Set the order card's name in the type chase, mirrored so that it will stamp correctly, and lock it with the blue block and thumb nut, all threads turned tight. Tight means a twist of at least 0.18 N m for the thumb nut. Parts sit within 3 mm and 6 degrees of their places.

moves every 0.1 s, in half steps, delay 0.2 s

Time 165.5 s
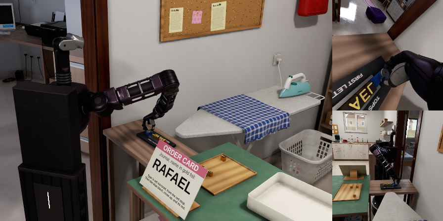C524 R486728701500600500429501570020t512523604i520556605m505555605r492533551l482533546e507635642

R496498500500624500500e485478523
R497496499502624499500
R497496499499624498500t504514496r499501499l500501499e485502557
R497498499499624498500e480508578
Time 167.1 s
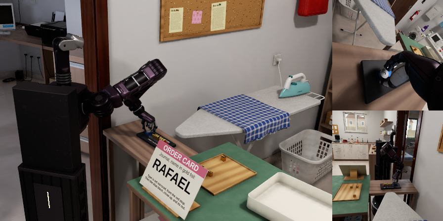C524 R486728701499600500599501489032t512517605i520562605m505561605r492534550l482534545e493634672

R499498498500492500500
R499500498500476500500r500500502
R497500499500446500500l500500501
R497500499500412500500
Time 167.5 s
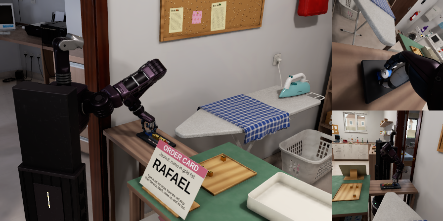C524 R486728701500600500600500493034t513516605i520563605m505563605r492534554l482533549e494634672

R497498499500388500500
R497498499500378500500
R497498499500378500500e541492404
R497500499500378500500e532490407
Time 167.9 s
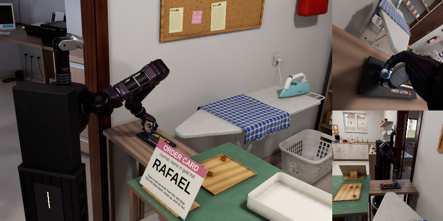C524 R486728701500600499586500551034t513516605i520563605m505563605r492534555l482533550e500632660

R497500499500378500500
R497500499500378500500
R499498498500378500500
R500498500500378500500
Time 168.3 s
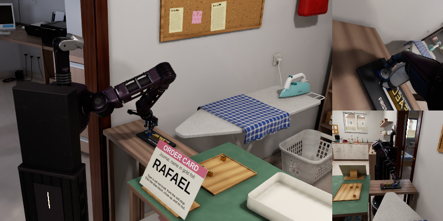C524 R486728701500600499521500598034t513516605i520563605m505563605r492534555l482533550e505631645

R500500500498378501500
R500500500498376501500e515542507
R500500500498378501500
R502500499498378501500
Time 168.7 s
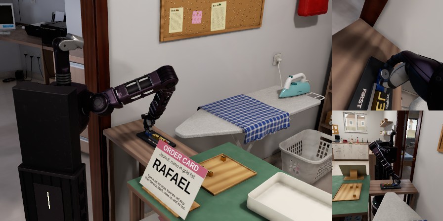C524 R486728701501600500442501581034t513516605i520563605m505563605r492534555l482533550e507635642

R500500500498380501500
R498498501500378500500
R496498501500378500500
R496498501498378501500
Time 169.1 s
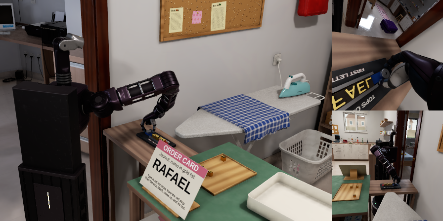C524 R486728701501600500401501511034t513516605i520563605m505563605r492534555l482533550e506641654

R496498500498394501500t500505500i500495500m500495500
R496498500498422501500
Rt500505500i500495500m500495500
R499500498499506498500t500501500i500499500m500499500
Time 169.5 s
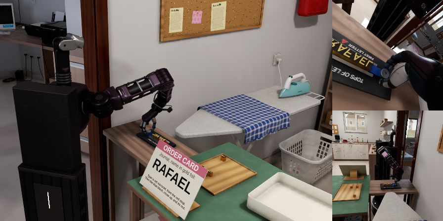C524 R486728701500600500421500439029t513518605i520560605m505560605r492534555l482533550e500643668

R499500498502550499500t500505499i500498500m500498500r500500499
R499498498502588499500t500510497i499496499m500496498r500500498l500500498
R497498499500614500500t501515496i499493498m500493497r500500497
R497498497500622500500i499493498
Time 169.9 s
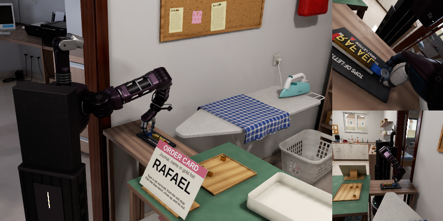C524 R486728701500600501415500448023t512522604i520557605m505557605r492534555l482533550e502642664

R497498497500624500500t503513497i499493498r500500498l501500498
R497496499502624499500r500500498
R496496500503624501500r500500498l501500498
R496496500503624501500r500500498l500500498
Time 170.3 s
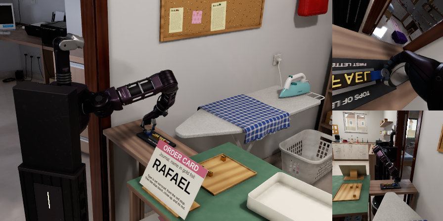C524 R486729701501600500403501526020t511523604i520556605m506556604r492533552l482533547e508639648

R496496500501624502500
R496496500500624500500t504514496r500501498l500500498
R496496501500622500500e484470519
R498496501500624500500
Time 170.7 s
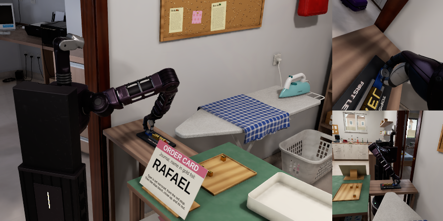C524 R486728701500600500455500589021t512523604i520556605m506556604r492533550l482533545e506632642

R498496501502622499500e483494553
R497496499499622498500m499495499r499501499l500501499
R496496501499622498500
R496496501499620498500
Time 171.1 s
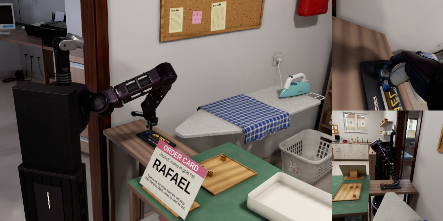C524 R486728701499600500536500593020t513523604i520556605m506556604r492534548l482533544e503630651

R498496501499622498500
R498498501499624498500t502514496r500501499l500501500
R496496501499608498500t501507498i500496499m500498499
R496496501501578497500t499500500i500501500m500501500r500499500l500499500
